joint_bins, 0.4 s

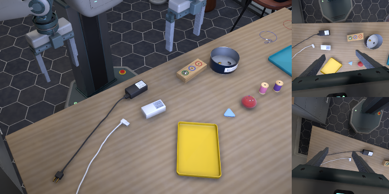R joints 143 78 -123 131 -70 97 -127, 391 -415 258, 0 0 -100, 4 100 0, 99. L joints 105 12 -87 87 104 -96 73, 593 -32 285, 0 -2 -100, 6 100 -2, 128. Torso joints 628. Camera 1096 -700 922, -48 45 -75, 70 71 -1

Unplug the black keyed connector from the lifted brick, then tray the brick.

113 113 125 123 129 107 187 140 99 141 139 165 110 158 59 160 128
